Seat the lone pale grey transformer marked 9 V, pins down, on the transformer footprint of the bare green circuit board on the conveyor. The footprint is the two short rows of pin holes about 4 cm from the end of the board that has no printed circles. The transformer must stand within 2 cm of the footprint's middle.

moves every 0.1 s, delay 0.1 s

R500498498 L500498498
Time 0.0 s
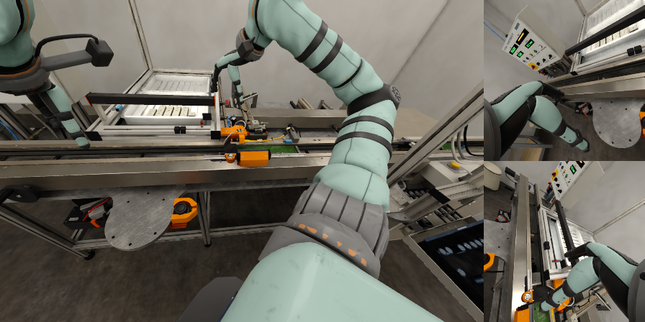C544 R493544360500600500420500560081t513490603i518589604m503590605e577534337 L431544308500600500580500440080t513510603i518411604m503410605e413510228

R503503503501498501500t500506501i500494501m500494500
R508510512502494502500t500511501i500489501m500488500
R513517520502490502500t500511501i500488501m500488500 L501499499
R517522527503487503500t500505500i500496500m500494500
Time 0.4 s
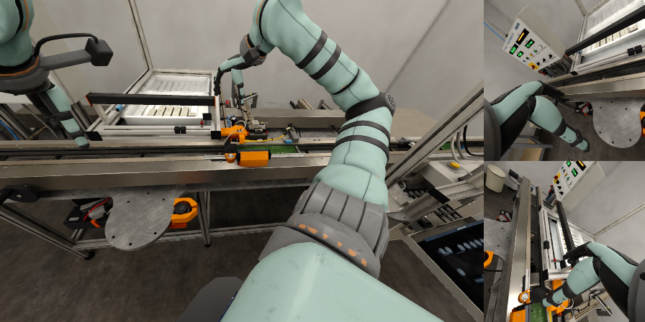C544 R496548365498600501417498555071t513497605i518580606m503582605e578538338 L431544308500600500580500440080t513510603i518411604m503410605e413510228

R519525530504485503500t500504500i500496500m500495500
R519527531505484503500t500505500m500498500
R518527532505484503500t501519500i500488500m500494500
R518527532505484502500t500503500i500499500m500499500
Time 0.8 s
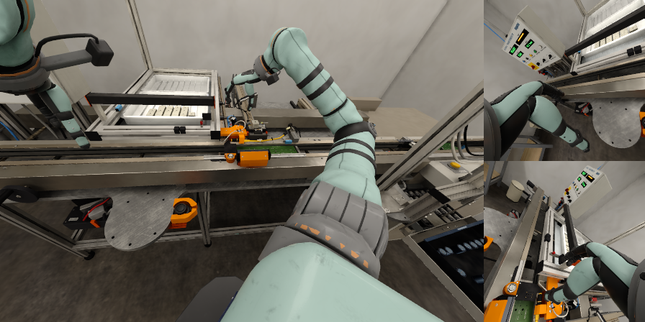C544 R503560379492600506407490534059t513504605i518575606m503576605e580556338 L431544308500600500580500440080t513510603i518411604m503410605e413510228

R519527532506484502500t500497500
R520527532507484502500
R520527533507484502500e482521506
R520527533506484501500e478514509
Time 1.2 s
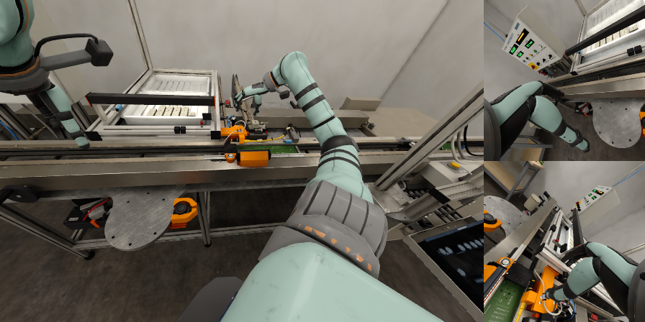C544 R511572394486598511402485509057t513505605i518574606m503575605e576569338 L431544308500600500580500440080t513510603i518411604m503410605e413510228

R520526534507485501500 L500499498
R520525534508485501500
R518522530507486500500
R516517526506489500500
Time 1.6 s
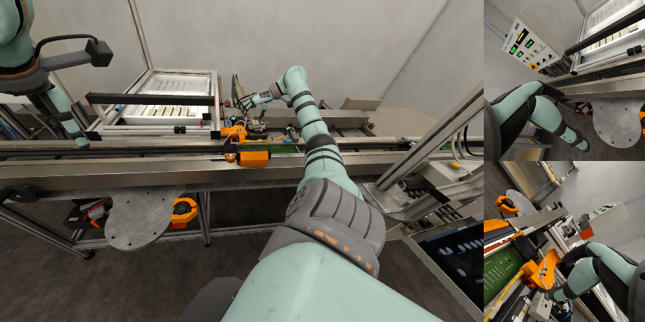C544 R519585410479597515403482484058t513504605i518574606m503575605e566573343 L431544307500600500580500440080t513510603i518411604m503410605e413510228

R513511519505492500500
R509506511504495499500
R505501505503497499500
hold
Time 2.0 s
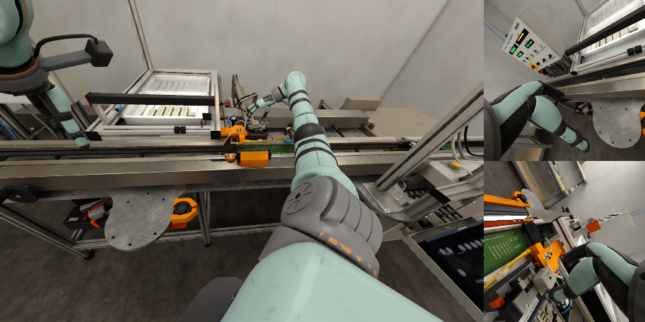C544 R524591418477596518406482472058t513504605i518574606m503575605e557566348 L431544307500600500580500440080t513510603i518411604m503410605e413510227

hold
R501497498
hold
hold
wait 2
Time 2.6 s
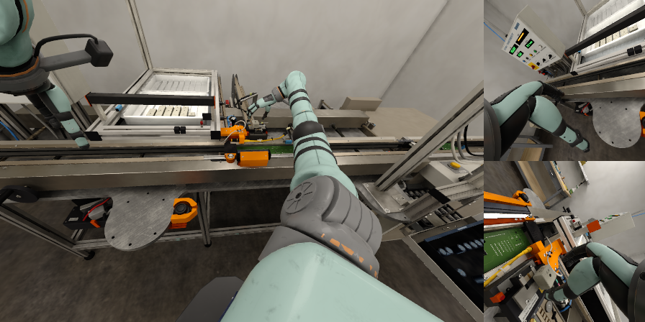C544 R524591418477595519406483471058t513504605i518574606m503575605e555565348 L431544307500600500580500440080t513510603i518411604m503410605e413510228

R500496496
R500496495
hold
hold
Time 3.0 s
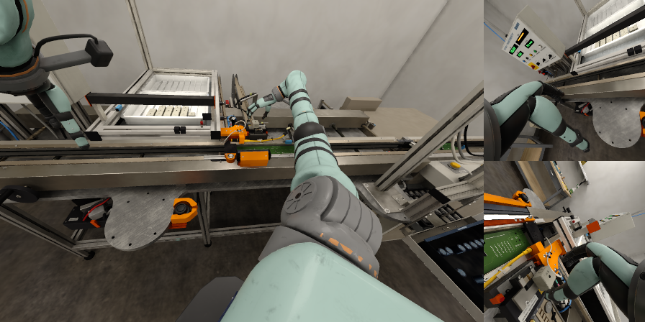C544 R524590418477596519406483471058t513504605i518574606m503575605e556566348 L431544307500600500580500440080t513510603i518411604m503410605e413510228

hold
R499504497t500503500i500496500m500495500
R498510497500501500500t500509500i500490500m500489500
R498512497t500510500i500489500m500488500
R499512497500501500500t500510500i500489500m500488500
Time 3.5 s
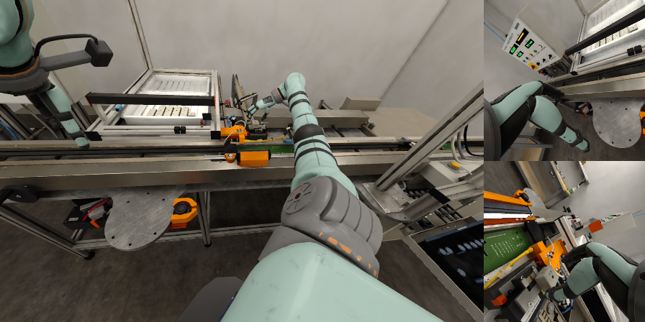C544 R523593417477595519406483472051t513507605i518571606m503570605e557568348 L431544307500600500580500440080t513510603i518411604m503410605e413510228

R499509497t500510500i500489500
R500506497t500510500i500494500m500495500
Rt500500499m500499500
R500500498t501506498i500495498m500497499
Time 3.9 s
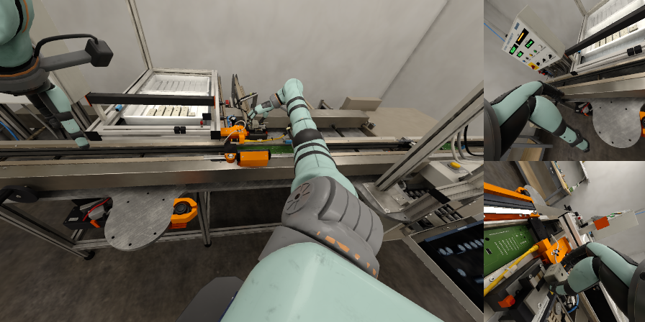C544 R523598417477595519405483472030t513517605i518559606m504559605e557571347 L431544307500600500580500440080t513510603i518411604m503410605e413510228

Rt502513496i500490497m500495498
Rt502518496i499488497m500494498
R500499498i499489497
Rt502518496i499487497m500493499
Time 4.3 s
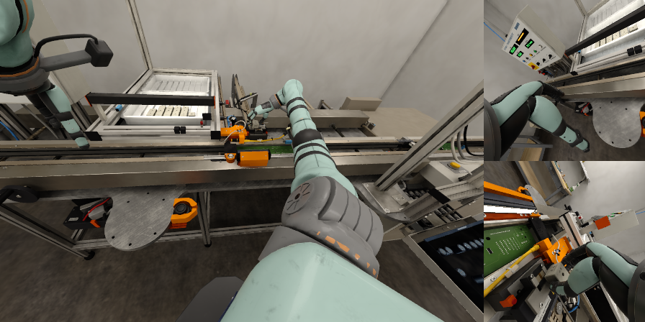C544 R523598417477596519405483472027t513518604i518557605m503558605e557571347 L431544308500600500580500440080t513510603i518411604m503410605e413510228

R500498497m500493498
R500494497
R499490495500501500500t502519495
R498485488
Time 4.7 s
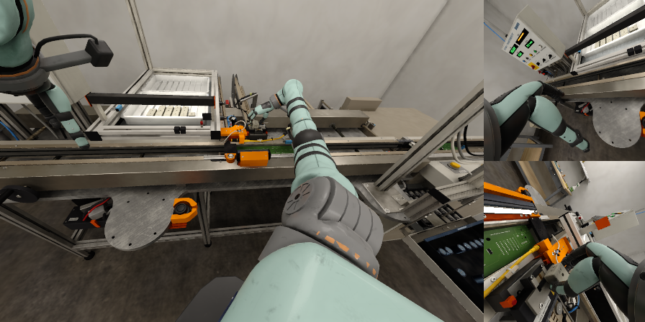C544 R523598417477596519405483472027t513517604i517557605m503557605e557571347 L431544308500600500580500440080t513510603i518411604m503410605e413510228

R497484478499501500500
R495488467498502500500
R492495459498502500500
R489503457498502501500
